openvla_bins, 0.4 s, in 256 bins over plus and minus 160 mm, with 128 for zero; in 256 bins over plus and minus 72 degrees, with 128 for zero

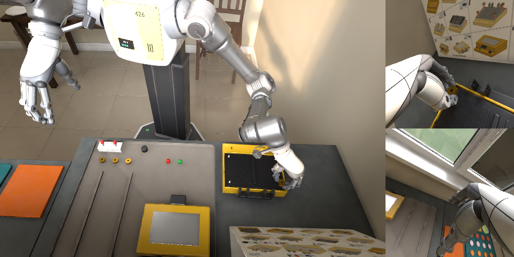R -318 -66 567, 0 64 77, -30 74 -61, 104, tips 9 -10 133, 25 112 135, 7 113 135, -11 113 131. L 321 191 825, 0 64 77, -77 -48 41, 17, tips 16 -33 134, 26 -65 135, 7 -66 135, -11 -46 60. Base. Camera 836, 0 -64 -77

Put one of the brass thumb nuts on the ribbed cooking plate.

128 128 128 128 128 128 255 128 128 128 128 128 128 128 128 128 128 128 128 128 130 130 128 128 128 5 128 128 128 128 128 128 128 128 128 128 128 128 128 128 128
